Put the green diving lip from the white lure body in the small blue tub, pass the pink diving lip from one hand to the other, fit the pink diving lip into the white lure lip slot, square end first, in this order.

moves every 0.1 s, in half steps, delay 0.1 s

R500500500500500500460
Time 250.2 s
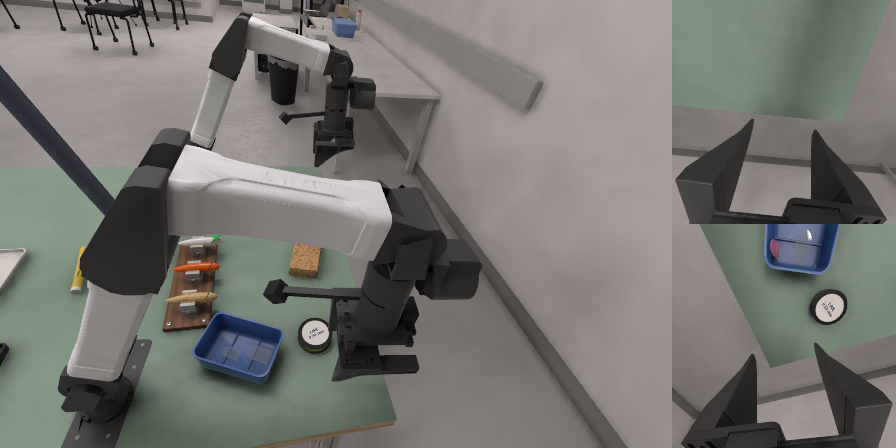C541 R513619305498600501491499600075 L499621450499600498490502599075

R494498511501500498460
R482494529505500496460
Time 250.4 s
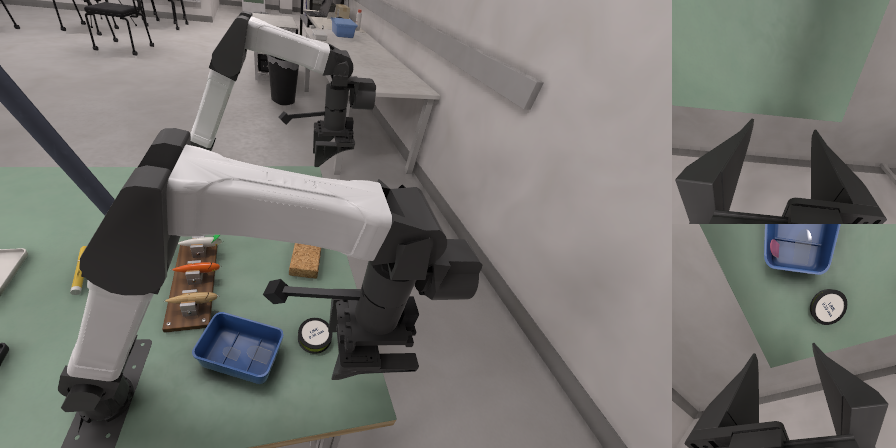C541 R513619305498600501491499600060 L499621450499600498490502599075

R459492553505500494479
R430492578507498495500
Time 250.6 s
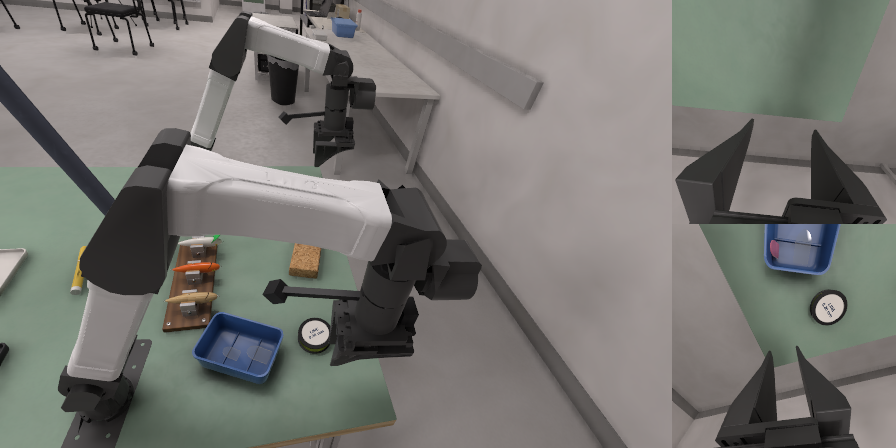C541 R512620305497600501490499600028 L499621450499600498490502599075

R409486604507496495500
R402482618
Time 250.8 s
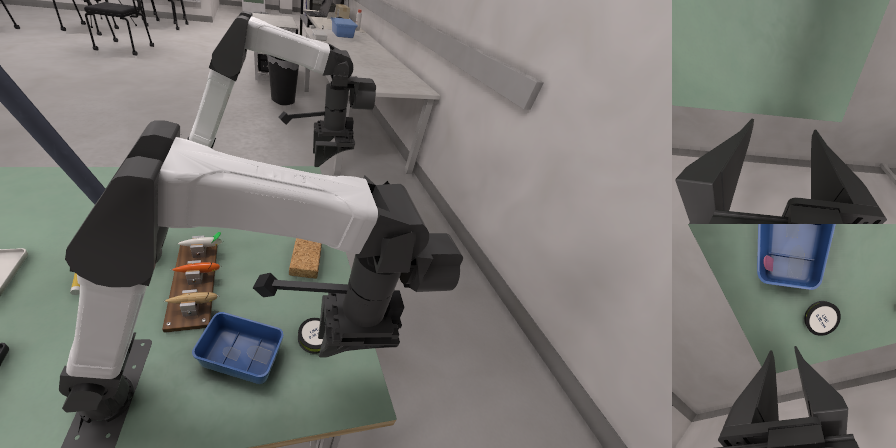C541 R505620312496600502488498599028 L499621450499600498490502599075

R400486621509500496500
R396496621508502497500
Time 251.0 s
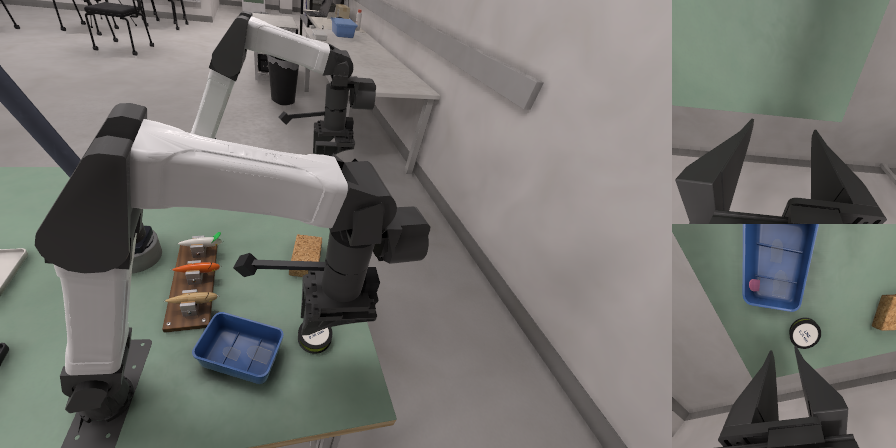C541 R500619318497600502485497599028 L499621450499600498490502599075

R394502620507504499500
R393504618508504502500
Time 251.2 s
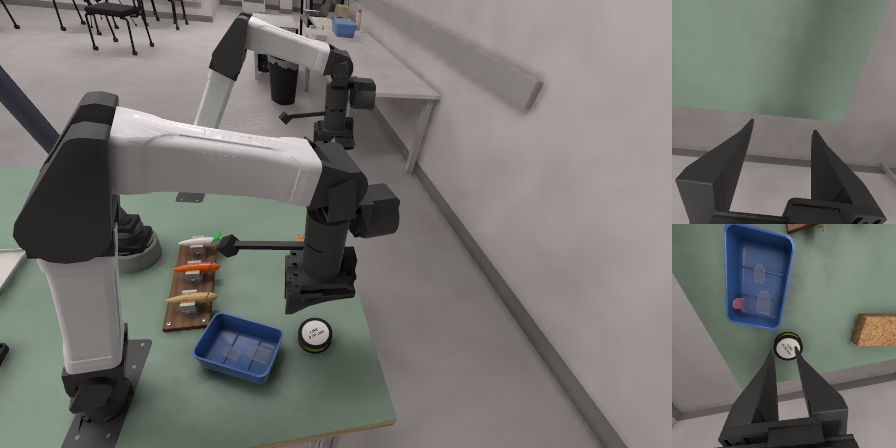C541 R492619326497600503483497598028 L499621450499600498490502599075

R396500617
R397496615508506502500
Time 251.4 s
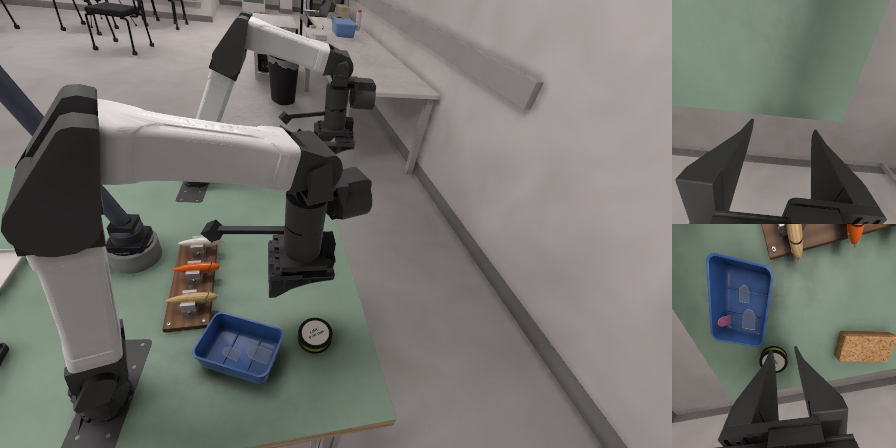C541 R482620337496600503480496598028 L499621450499600498490502599075

R399496619508506502500
R402496627507506504500
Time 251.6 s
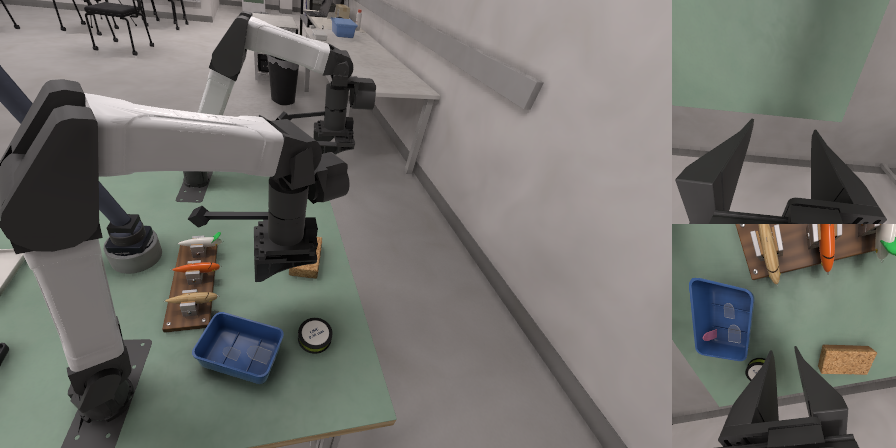C541 R475619344495600504479495598028 L499621450499600498490502599075

R399498632507506504500
R397498631506506505500
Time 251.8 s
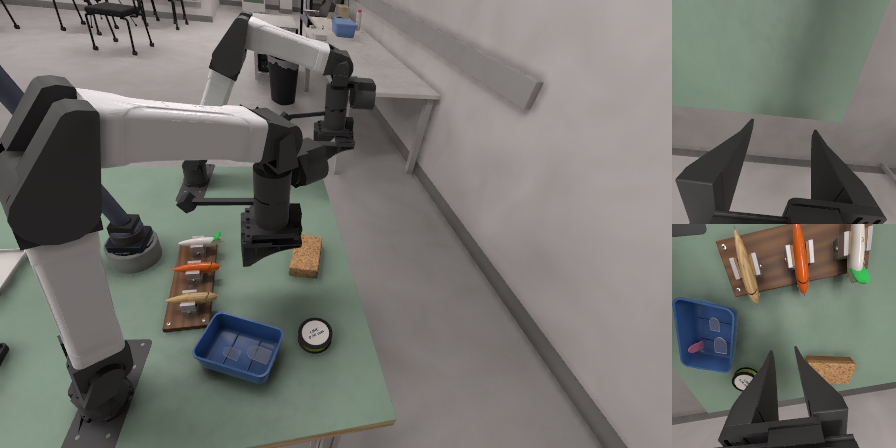C541 R470619351495600505477494597028 L499621450499600498490502599075

R400502630
R401506629505508507500
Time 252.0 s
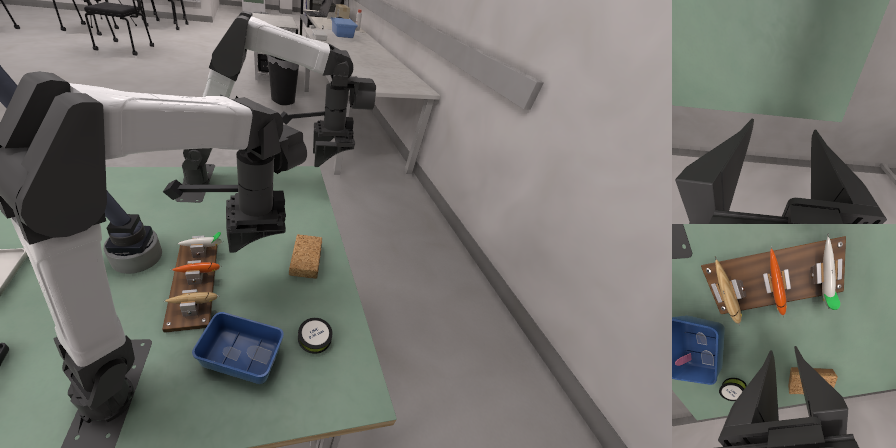C541 R462619359494600505475494597028 L499621450499600498490502599075

R407512616503508506500
R420520600503508506500
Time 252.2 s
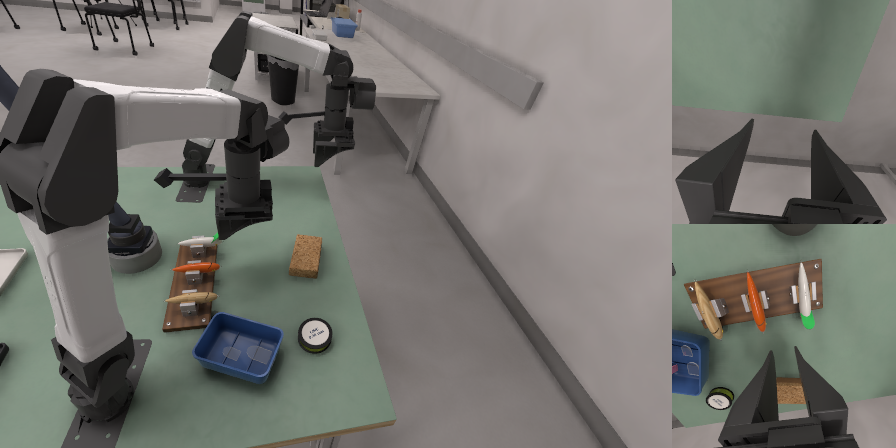C541 R454620367493600505475493596028 L499621450499600498490502599075

R440528570502508505500
R461538536497510505500
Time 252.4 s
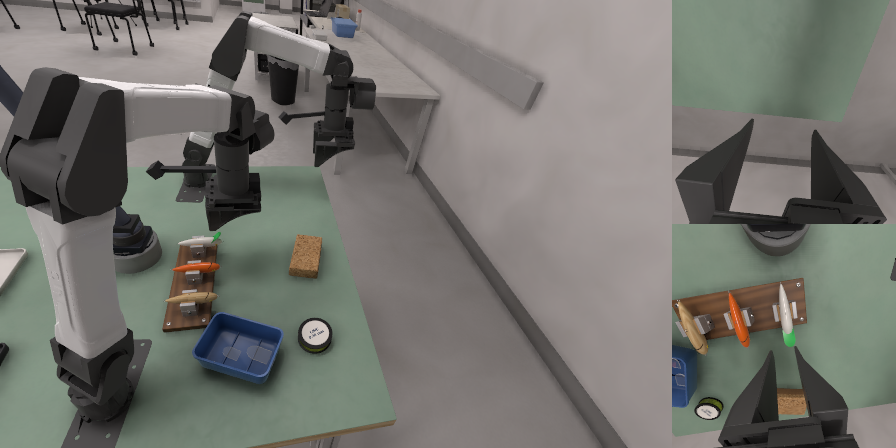C541 R447622374491599505475493596028 L499621450499600498490502599075

R479534514497508505500
R489528503
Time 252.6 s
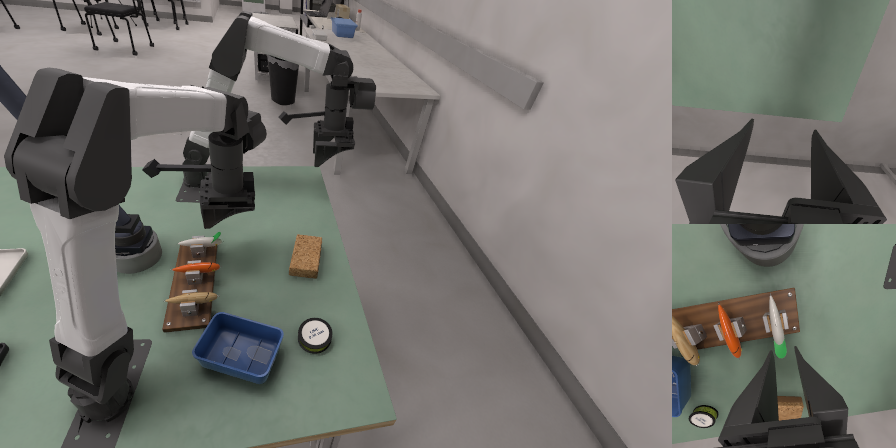C541 R445623376491599505476493597028 L499621450499600498490502599075

hold
hold
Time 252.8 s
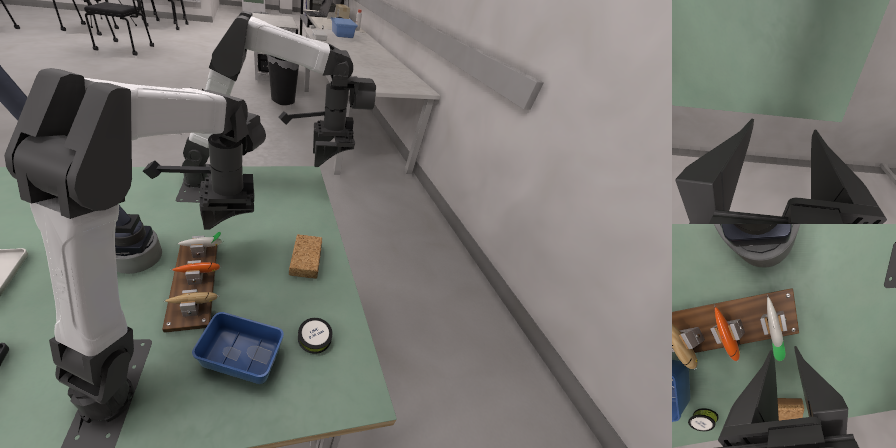C541 R445624375491599505477493597028 L499621450499600498490502599075

R496514500
R501516494494502503500
R507518488489500503500
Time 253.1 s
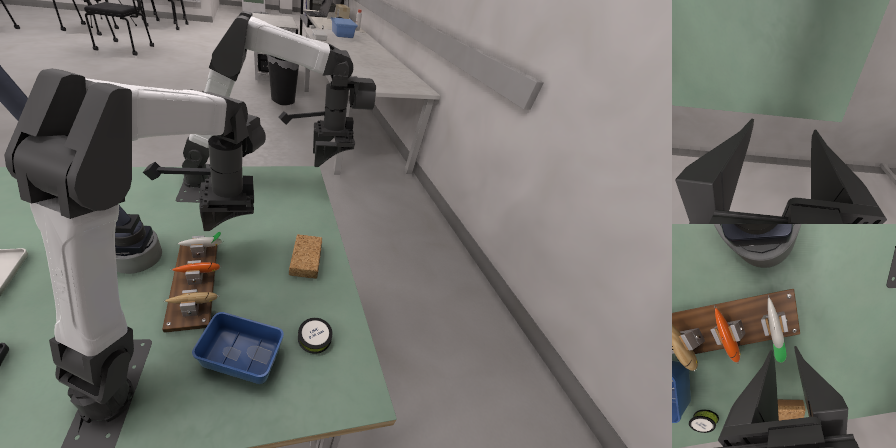C541 R445624375491599505477493597028 L499621450499600498490502599075

R514520487488500505500
R522526489486502506500
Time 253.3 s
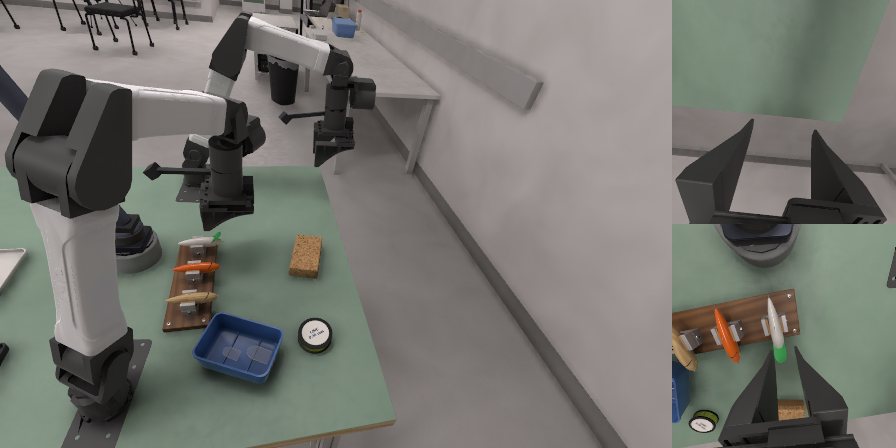C541 R445625375491599504477494597028 L499621450499600498490502599075

R527538487486502504500
R526548489487502502500
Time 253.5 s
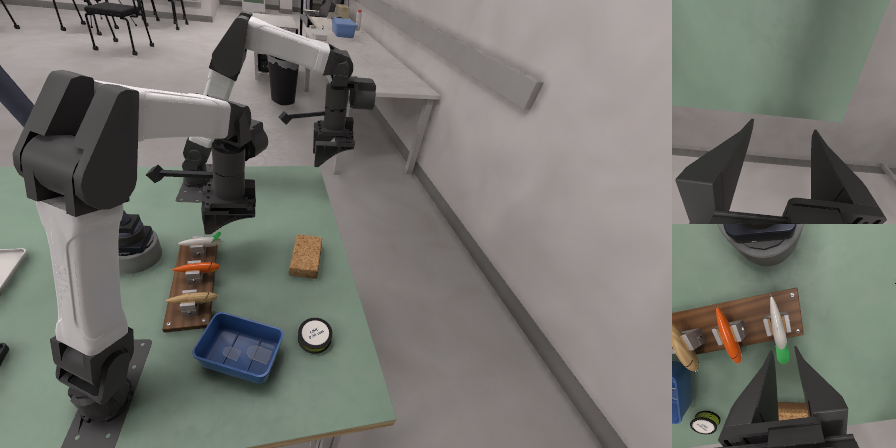C541 R446627374490599501478497597028 L499621450499600498490502599075

R521546491490502502500
R514542494
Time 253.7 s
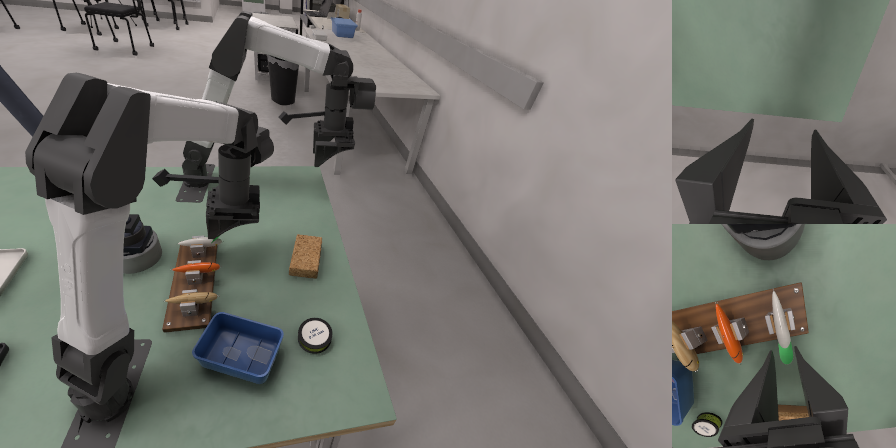C541 R448629373489599498479499598028 L499621450499600498490502599075

R510538494494504499500
R507534495494506499500
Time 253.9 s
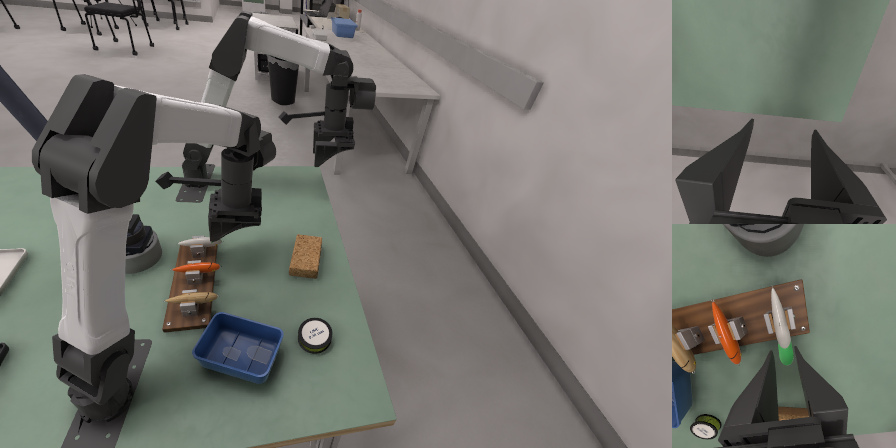C541 R449631373488599498480500598028 L499621450499600498490502599075

hold
hold
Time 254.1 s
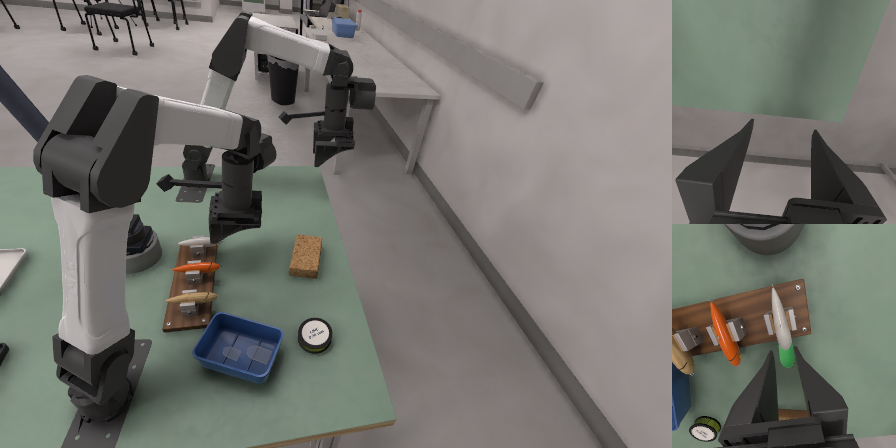C541 R449632373488599497480500598028 L499621450499600498490502599075

R506520497494506499500
hold
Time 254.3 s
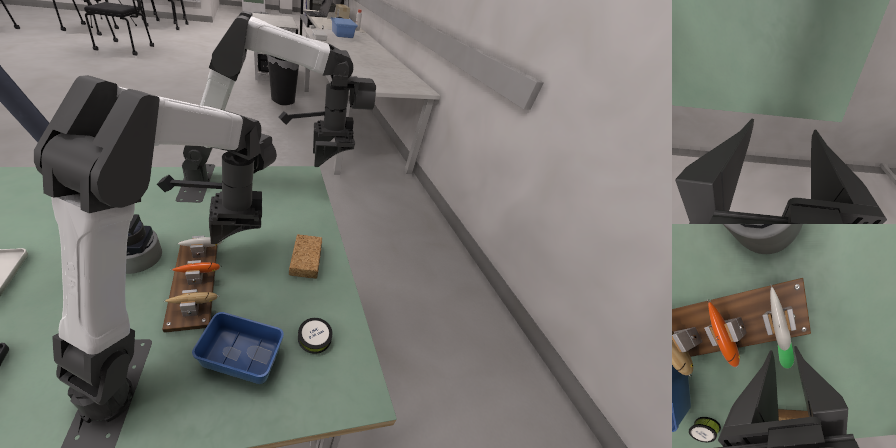C541 R449632374489599498480500598028 L499621450499600498490502599075

R505520494
R505520494494504499495
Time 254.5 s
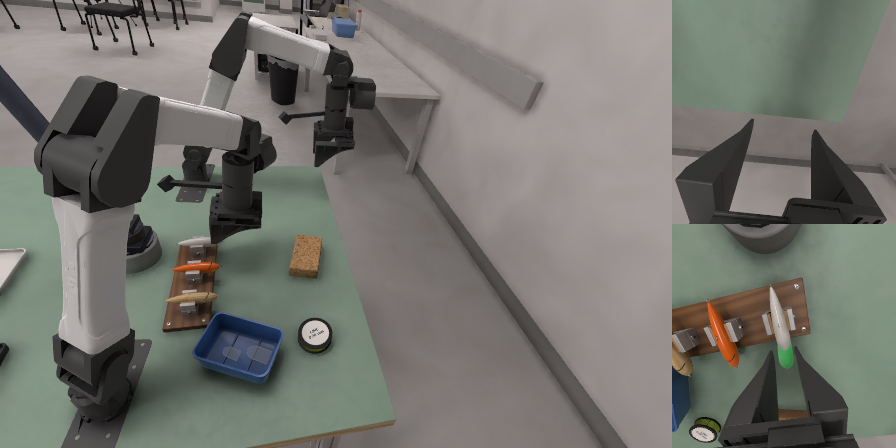C541 R449632374489599497481500598028 L499621450499600498490502599075

R505518494496504500500
R505518494496504500495
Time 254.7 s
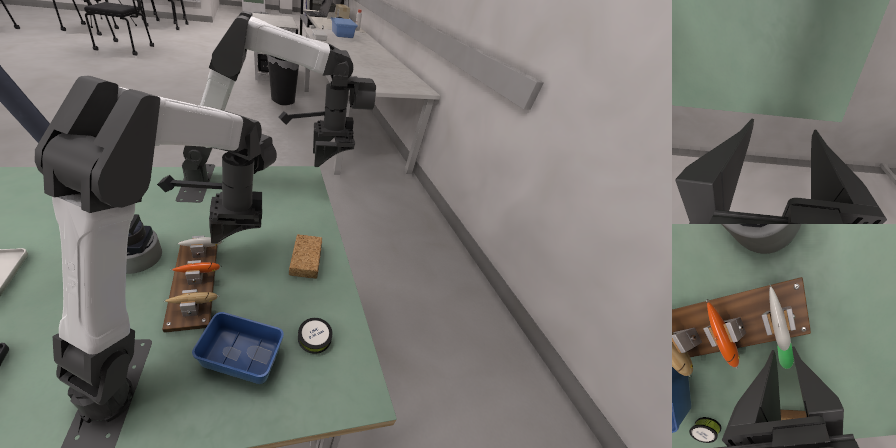C541 R449632374489599497481500598023 L499621450499600498490502599075

hold
R504518493496504500495
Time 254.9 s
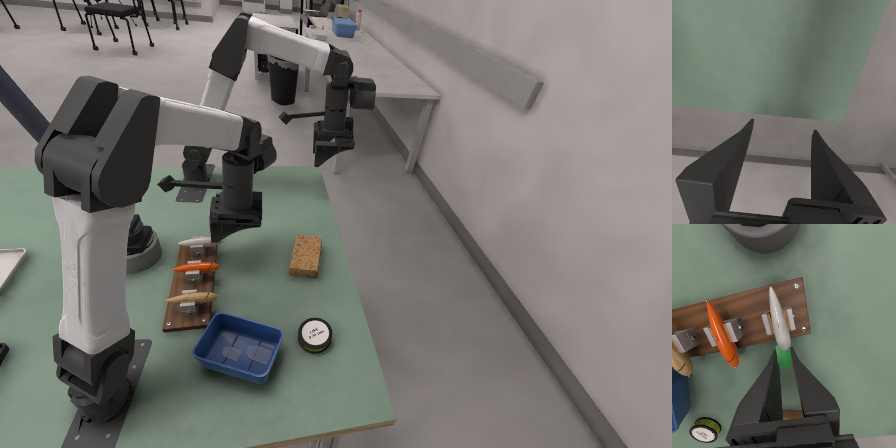C541 R449632374489599498481500598018 L499621450499600498490502599075

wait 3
R508500497499502497500
R512486499502500496500
R513490498499498497500
R515496497496498498500
R521494500
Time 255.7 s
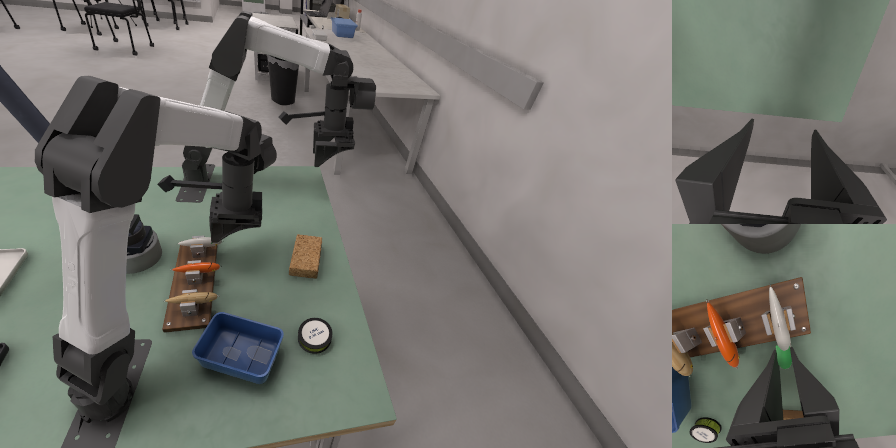C541 R449632373489599497481501598018 L499621450499600498490502599075

R524488501
R528470499502498496500
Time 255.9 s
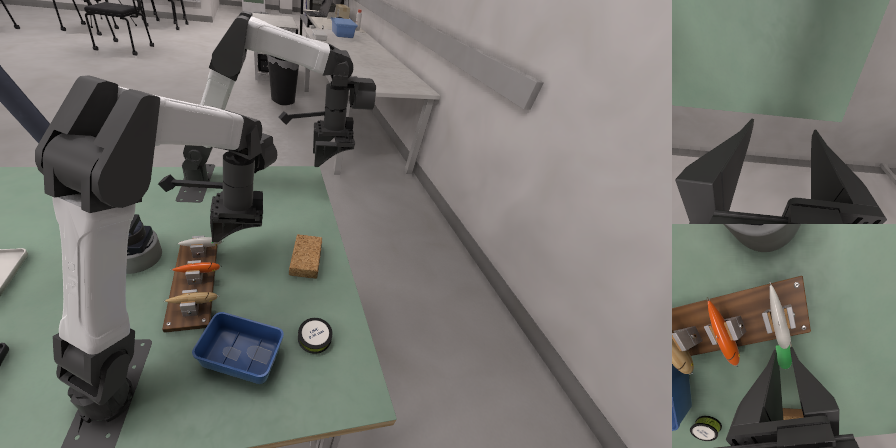C541 R449631373489599497481501598018 L499621450499600498490502599075

R527456492507498495500
R524454476511498497500
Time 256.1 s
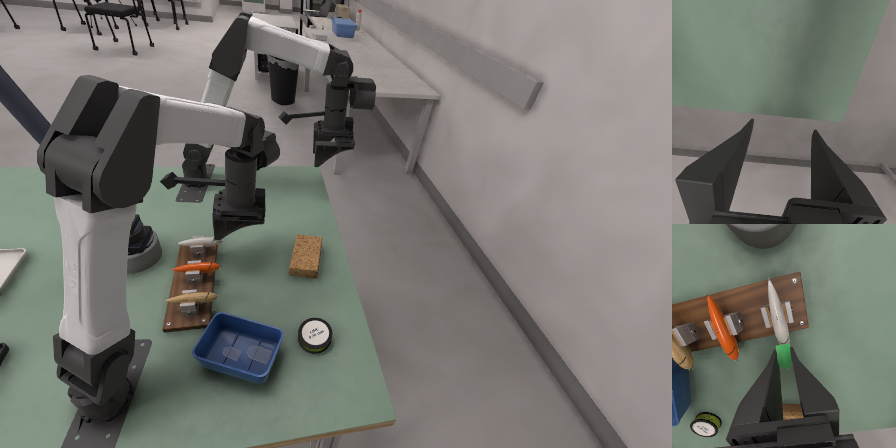C541 R451630374489599498481500598018 L499621450499600498490502599075

R520456458517498498500
R522454432524500497500
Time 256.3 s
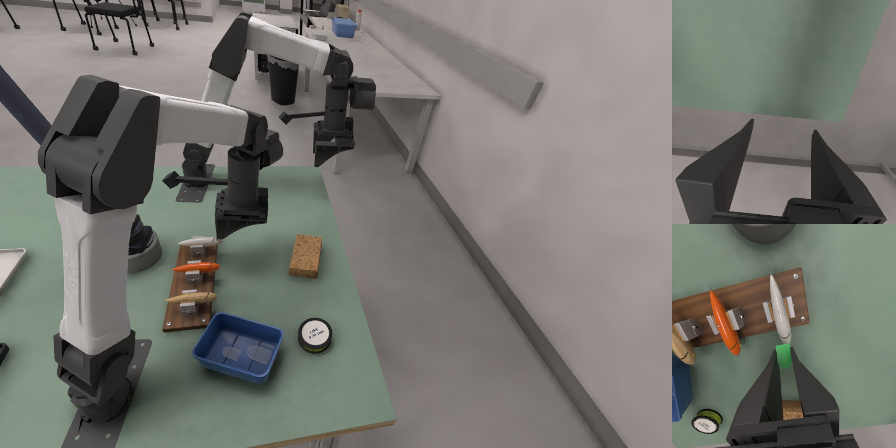C541 R453628373490599500481498598018 L499621450499600498490502599075

R520460402526500498500
R524474381530498498500
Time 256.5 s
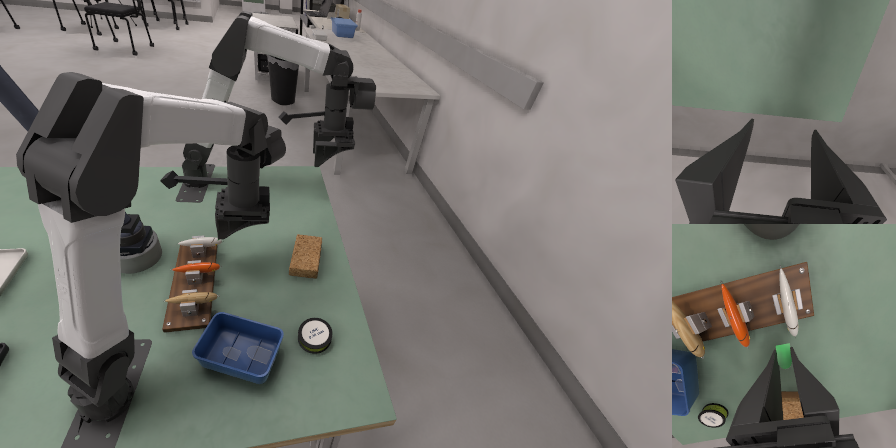C541 R454625368491600504482495598018 L499621450499600498490502599075

R528486374534498495500
R528488370538496493500
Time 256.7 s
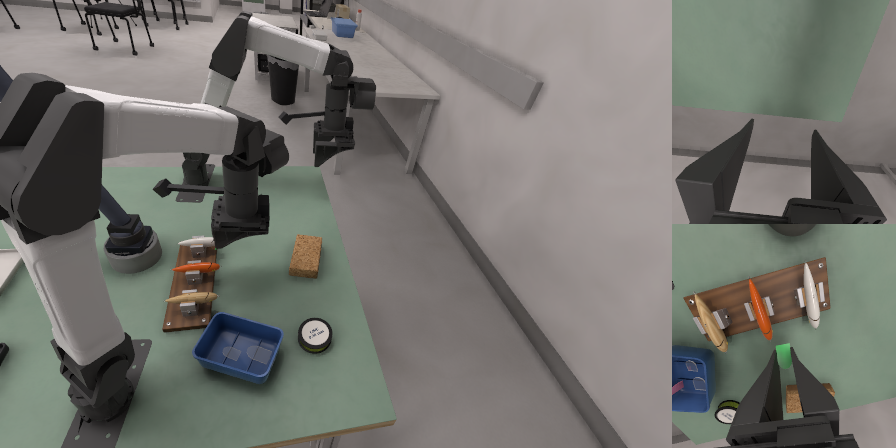C541 R456623359491599509485490598018 L499621450499600498490502599075

R528488370539492494500
R524488373539490495500
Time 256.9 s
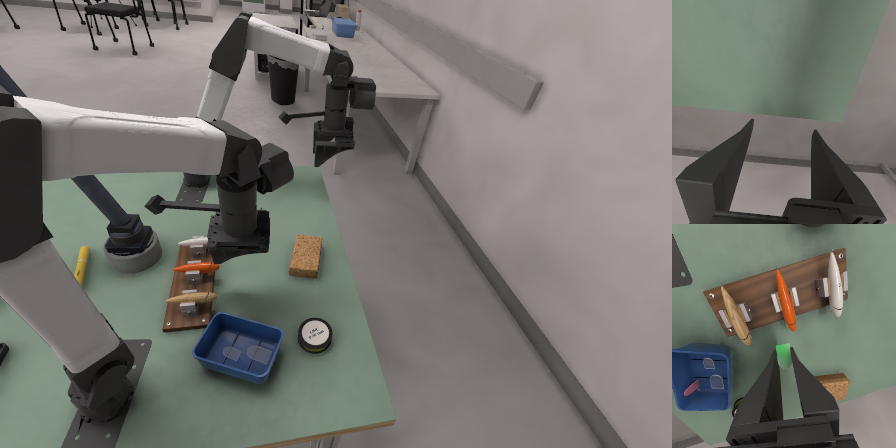C541 R458623348493598516487483598018 L499621450499600498490502599075

R520492372538488497500
R512504382535486498500
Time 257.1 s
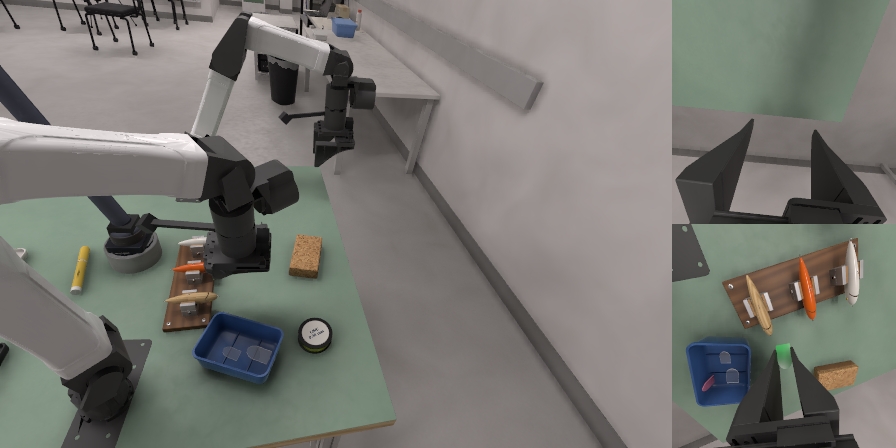C541 R462622339496597524489476596018 L499621450499600498490502599075

R502514393532484499500
R493522419528482503500
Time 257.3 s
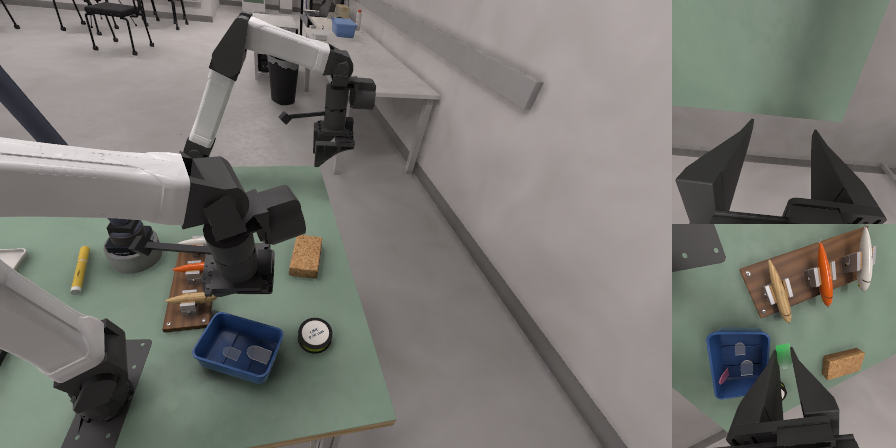C541 R464622329498595531491469595018 L499621450499600498490502599075

R489524444521482507500
R487518473
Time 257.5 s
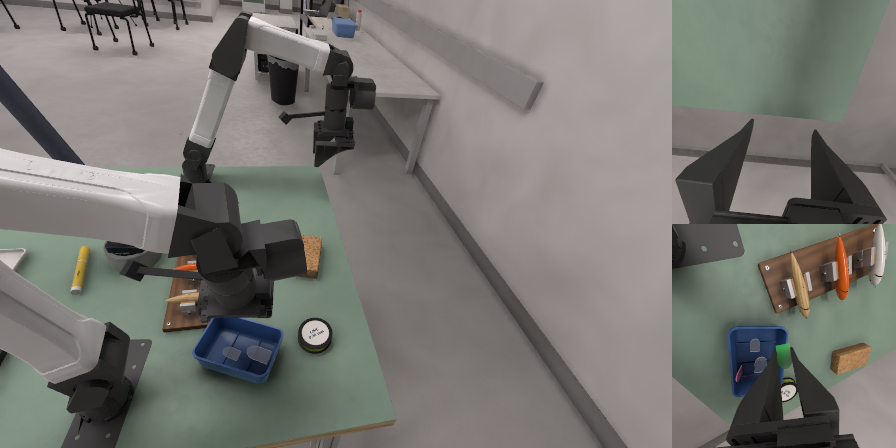C541 R465624322497594535490465593018 L499621450499600498490502599075

hold
hold
